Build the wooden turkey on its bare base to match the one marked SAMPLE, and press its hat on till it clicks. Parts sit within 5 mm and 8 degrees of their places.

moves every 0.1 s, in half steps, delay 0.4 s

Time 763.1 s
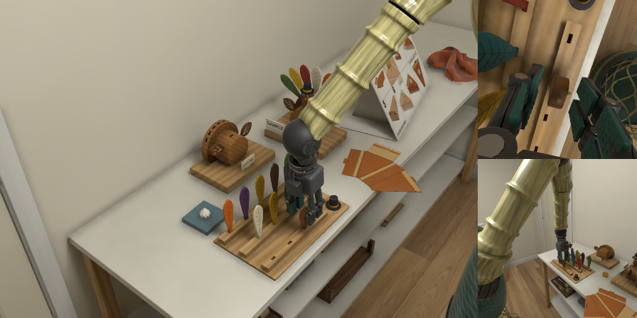C537 R527718486507599508575500434042e604573500

hold
hold
hold
hold
hold
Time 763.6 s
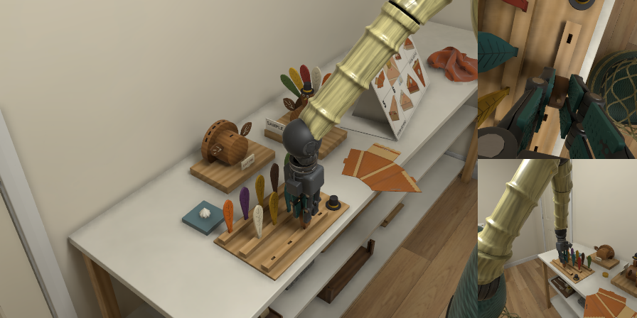C537 R527718486507599508575500434015e604573500

R499480499
R499456499e531490502
R501428499e551484501
R500408500e564480496
R499396501e566480493
R496396507e561484494
R481408529e541494503
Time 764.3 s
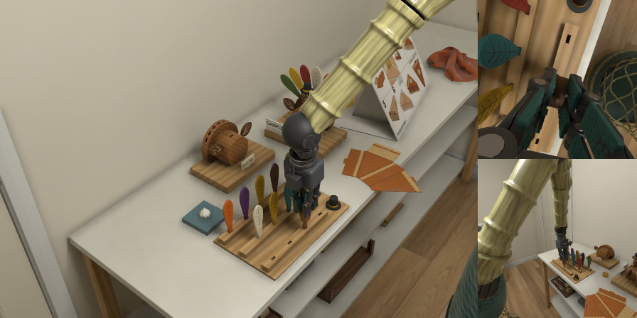C537 R527710486507599508575500434015e610571500

R466424554e517506514
R452446575e495516523
R444462587e478522526
R441474593e467524527
R440484594e461526527
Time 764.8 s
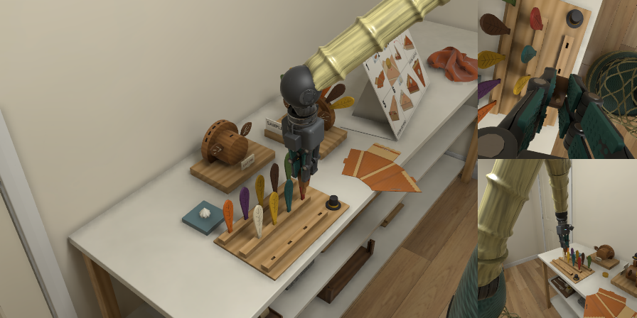C537 R524684491507599508575500434015e624568501

R441492595e456530527
R440496597e453534527
R438500598e449538529
R440506597e446540526
R440510597e441542525
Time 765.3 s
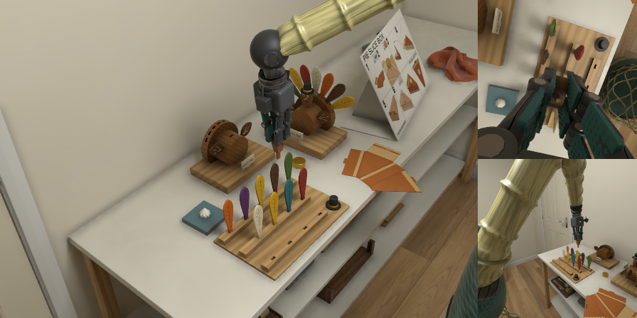C537 R508677516508599507575499434015e616575508

R440514597e439546525
R441520595e437550523
R442528591e437556523
R450536577e443554520
R461542559e451548517
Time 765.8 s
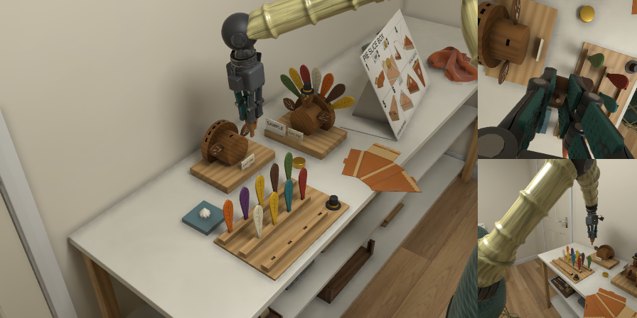C537 R492678542508599507575499434015e601586516

R477540533e469532512
R491532513
R499518501
hold
hold
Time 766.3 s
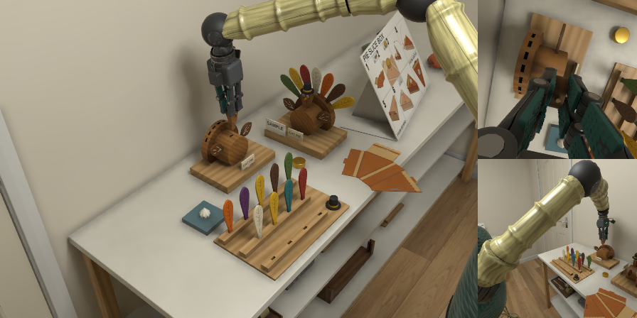C537 R481688560508599507575499434015e588599521

hold
R500502500
R499504501
R499508501
R499510499
R499512499
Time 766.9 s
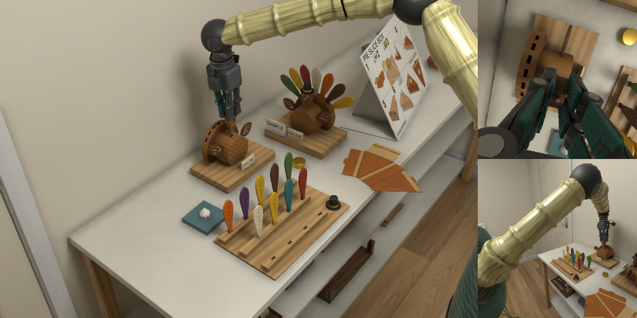C537 R480690560507599508575500434015e587600521

R500510500
R501510499
R501512499
R500514500
R500512500
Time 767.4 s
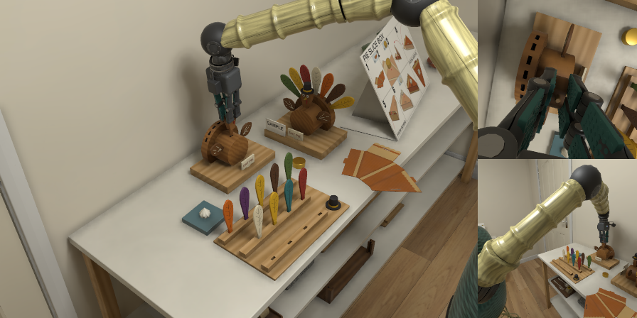C537 R480693560507599508575500434015e586601522

R500510500
R500510500
R500510500
R500512500
R500510500501500499500
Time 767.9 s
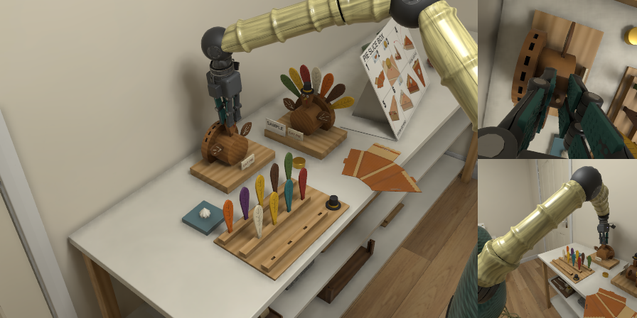C537 R480696560507599508575500434015e586602522

hold
hold
R500500500500500500500
hold
hold
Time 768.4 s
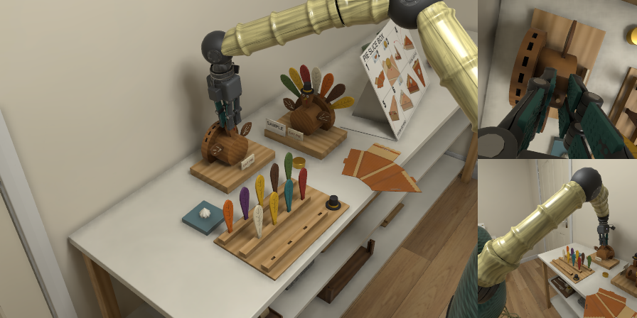C537 R480698560507599508575500434015e585602522

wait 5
R500500500500500500511
hold
hold
hold
R500494497
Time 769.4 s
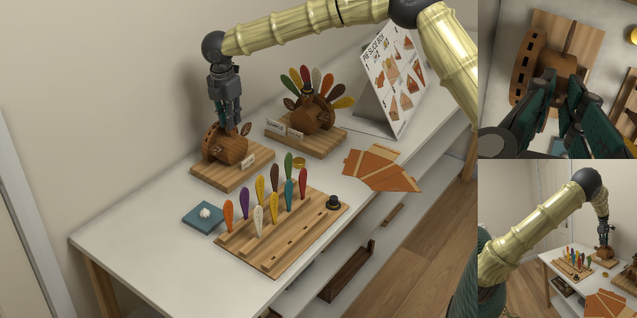C537 R480698560507599508575500434015e585602522

R498482496
R497464497
R496440496
R497426492e509478487
R505432486e518476489
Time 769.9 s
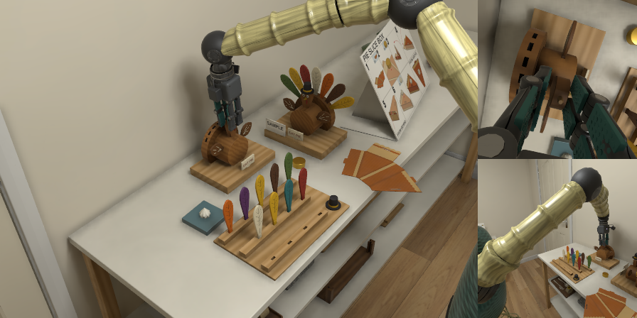C537 R480697560507599508575499434026e585602522

R520450478499500501500e531472493
R546474466497500503500e555466499
R568494454496500504505e577464506
R580512449494500503500e585468508
R584524448494500503500e585472511
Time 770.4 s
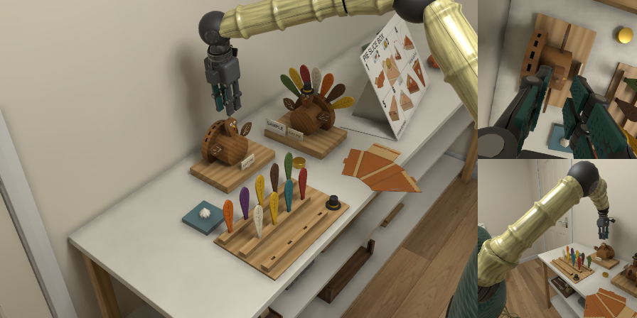C537 R481682558507599508575500434026e590595519

R582534448494500503500e584480513
R583540449494500503500e581486513
R582544450494500503500e574492512
R573546454494500503500e566496512
R562546460494500503500e551502512
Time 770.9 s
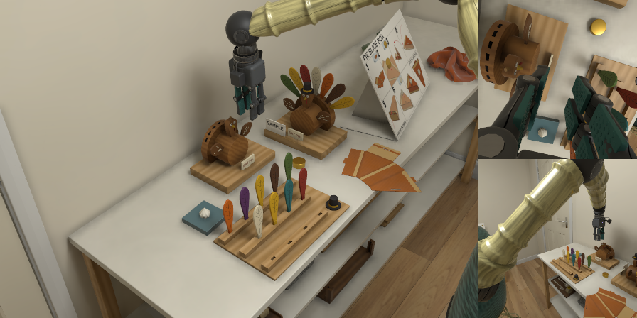C537 R500683546503600504575500434031e612587521

R547542470e536506511
R526534484497500500500e516508509
R510524493
R503514497
hold
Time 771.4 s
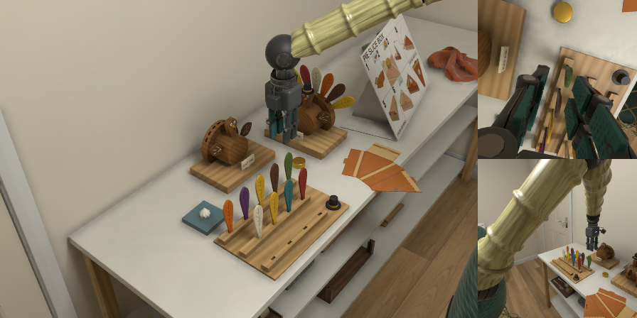C537 R519695534500600500575501434031e628586523

hold
R500500500
R500512500
R499526499499500499500
R499540499
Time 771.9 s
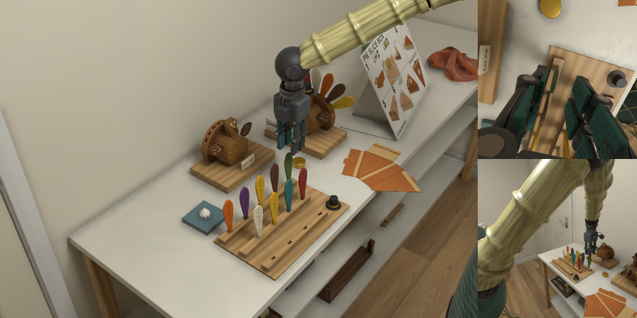C537 R522700532500600499575500434031e628586524

R500546500e485516513
R500536500
R500522500
R499510499
hold
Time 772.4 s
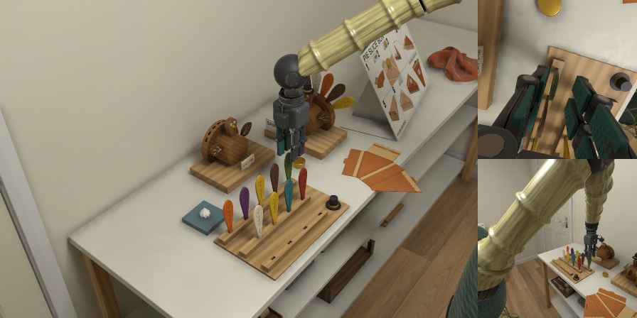C537 R521708532500600499575499434031e625589526

hold
R501498499500500500487
hold
hold
hold
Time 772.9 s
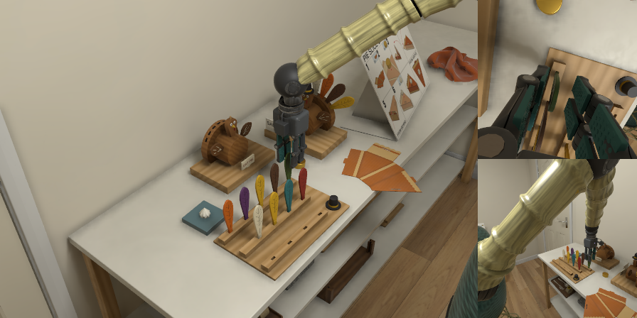C537 R521711532500600499575499434031e623590526

R500500500500500500482
hold
hold
R499500499
hold
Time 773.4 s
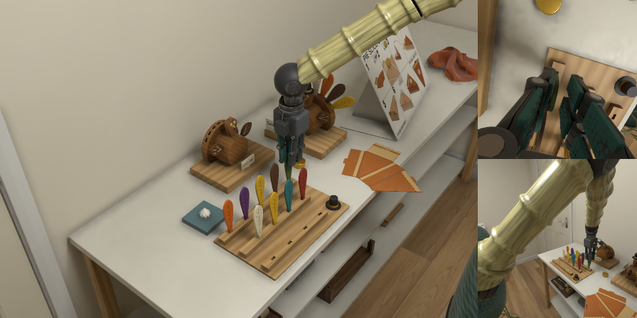C537 R522711532500600499575499434006e624590526

hold
hold
R500480500
R500458500e520490494
R499428499e528482488
R496408499501500499500e525474479
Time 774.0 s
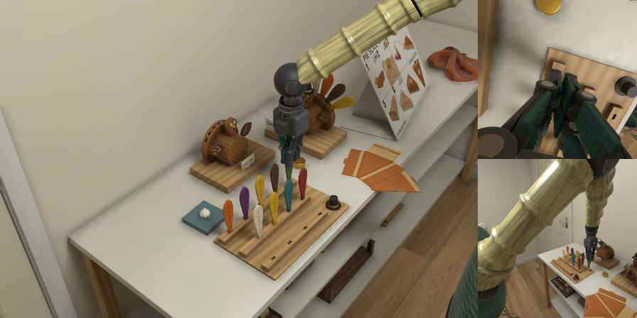C537 R521711532500600499575499434004e623590526

R482396499505500494500e504464466
R466398496510500490500e474462454
R442408492515500487500e434460441
R422424490519500482500e401464433
R406444489523500481500e374474427
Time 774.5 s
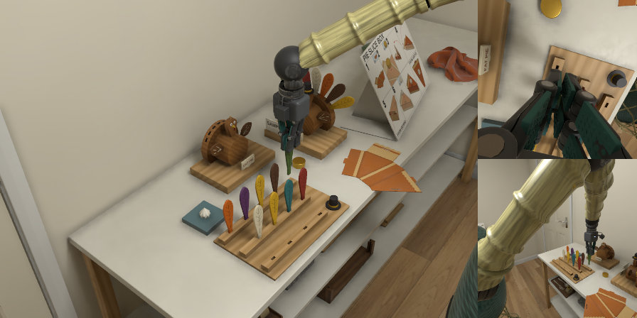C537 R521694532500600499575499434004e628584522

R396462488525500479500e360488424
R391478488525500479500e350504423
R388492488525500479500e347522423
R388504488528500479500e350538426
R388510491528500479500e352554427
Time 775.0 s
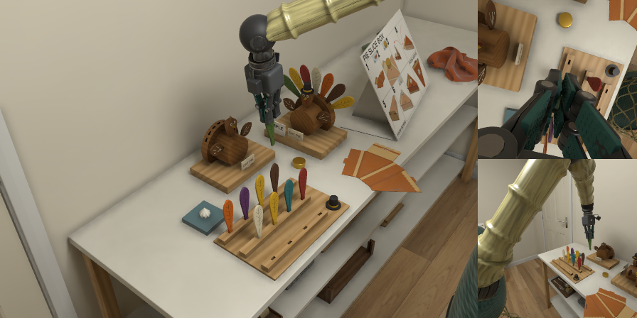C537 R502674531514598515575499434004e602577504

R388518494528498479500e353570429
R391528497529498478500e359588431
R394536502529498478500
R398544509529498478500
R414556521529498475500
